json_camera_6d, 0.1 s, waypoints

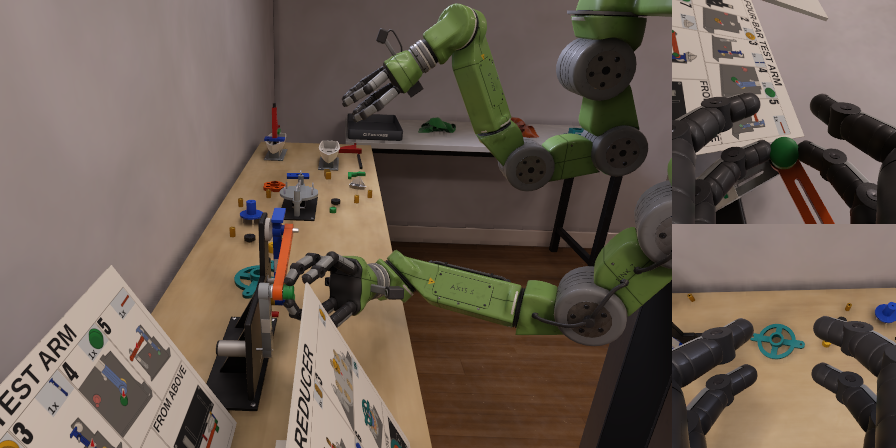R 36 -241 1020, -81 53 24, 2 -39 92, 39, tips 18 -27 146, 18 28 147, -18 28 146, -18 -28 146. L -50 100 714, -66 2 -75, 3 -100 -6, 33, tips 18 25 147, 18 -24 147, -18 -16 145, -18 17 145. Base. Camera 1375, 3 -92 -39
{"right": {"position": [0.036, -0.241, 1.020], "rotation": [-0.585, -0.749, -0.310, 0.018, -0.395, 0.919], "gripper": 0.039, "thumb": [0.018, -0.027, 0.146], "index": [0.018, 0.028, 0.147], "middle": [-0.018, 0.028, 0.146], "ring": [-0.018, -0.028, 0.146]}, "left": {"position": [-0.050, 0.100, 0.714], "rotation": [0.750, 0.062, -0.659, 0.030, -0.998, -0.059], "gripper": 0.033, "thumb": [0.018, 0.025, 0.147], "index": [0.018, -0.024, 0.147], "middle": [-0.018, -0.016, 0.145], "ring": [-0.018, 0.017, 0.145]}, "base": [0.000, 0.000, 0.000]}

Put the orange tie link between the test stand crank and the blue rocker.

{"right": {"position": [0.034, -0.240, 1.021], "rotation": [-0.581, -0.750, -0.317, 0.020, -0.402, 0.915], "gripper": 0.039, "thumb": [0.018, -0.028, 0.146], "index": [0.018, 0.028, 0.147], "middle": [-0.018, 0.028, 0.146], "ring": [-0.018, -0.028, 0.146]}, "left": {"position": [-0.055, 0.100, 0.714], "rotation": [0.753, 0.061, -0.655, 0.034, -0.998, -0.054], "gripper": 0.036, "thumb": [0.018, 0.027, 0.147], "index": [0.018, -0.026, 0.147], "middle": [-0.018, -0.017, 0.145], "ring": [-0.018, 0.018, 0.145]}, "base": [0.000, 0.000, 0.000]}
